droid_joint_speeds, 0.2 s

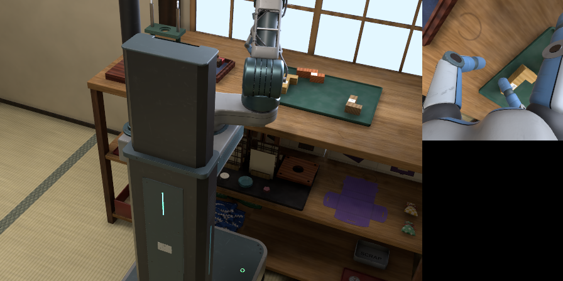R joints 73 -89 38 79 1 61 109, 564 -29 884, 4 1 -100, -6 -100 -1, 41, tips 0 -31 156, 123 0 139, 0 29 156, -123 0 139. Torso joints 544. Base. Camera -1109 -482 1737, 75 29 -59, 38 -92 3

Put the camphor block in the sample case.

[0.55, -0.09, 0.00, 0.00, 0.02, -0.03, -0.48, 0.77, 0.000, 0.008, -0.004, -0.005, 0.000, 0.010, 0.000, -0.015, -0.007, 0.004, 0.000, 0.009, 0.001, 0.000, 0.000, 0.00]
